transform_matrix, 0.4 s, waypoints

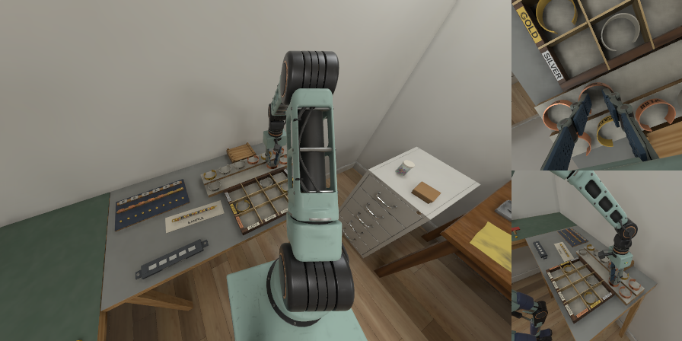R 564 -132 49, -1 0 -100, -2 100 0, 34. Camera -4 114 683, 64 -17 -75, -26 -96 0
matrix: -1.000 -0.015 -0.013 0.564 -0.015 1.000 -0.004 -0.132 0.014 -0.003 -1.000 0.049; gripper: 0.034

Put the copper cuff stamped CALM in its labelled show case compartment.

matrix: -1.000 -0.013 -0.011 0.500 -0.013 1.000 -0.004 -0.122 0.011 -0.004 -1.000 0.073
